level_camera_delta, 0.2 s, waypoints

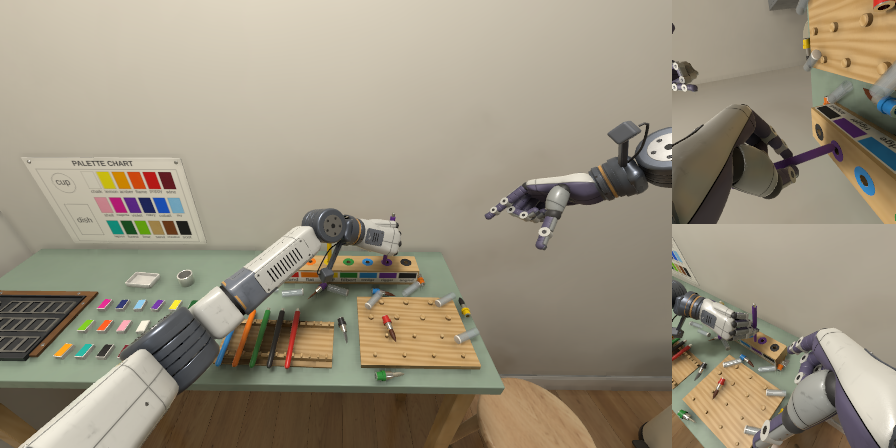R 336 297 445, -56 79 -25, -30 9 95, 72, tips 15 -12 123, 15 106 124, 6 44 74, -10 40 66, -21 39 60. L 133 435 574, 34 56 76, -92 1 40, 1, tips 15 -34 124, 16 -55 125, 7 -45 62, -10 -43 56, -22 -42 51. Base. Camera 558, 0 55 84, 100 0 0

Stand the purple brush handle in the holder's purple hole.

R500500500500500500499t500500500i500500500m500500501r500500500l500500500 L503502508508502498499t502489497i502511496m500500500r500500500l500500500 B500500500
